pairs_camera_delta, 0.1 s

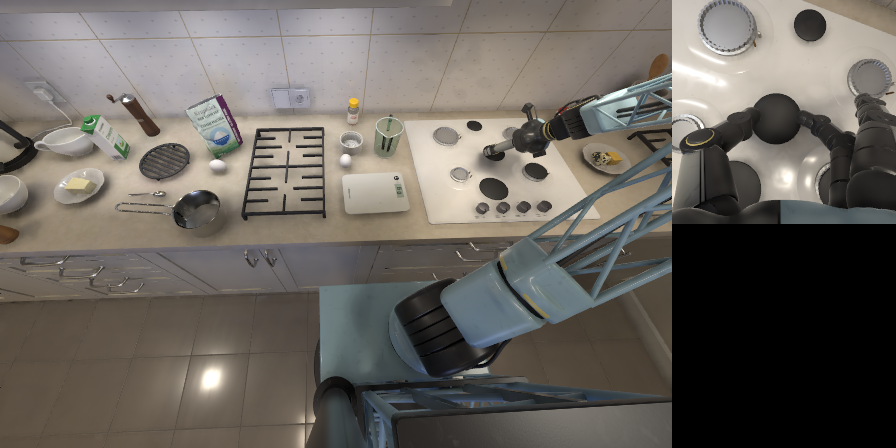R 596 -275 906, -15 -2 99, 95 -29 13, 48, tips 0 -44 175, 30 100 175, 0 27 178, -30 99 175. Base. Camera 713, 0 -49 -87

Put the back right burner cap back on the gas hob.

position x=+32 y=-27 z=+12 rotation rx=-0.3 ry=+3.4 rz=+8.0 grip=-15 thumb thumb_x=+0 thumb_y=+27 thumb_z=-7 index index_x=+0 index_y=+0 index_z=+0 middle middle_x=+0 middle_y=-42 middle_z=-22 ring ring_x=+0 ring_y=+0 ring_z=+0
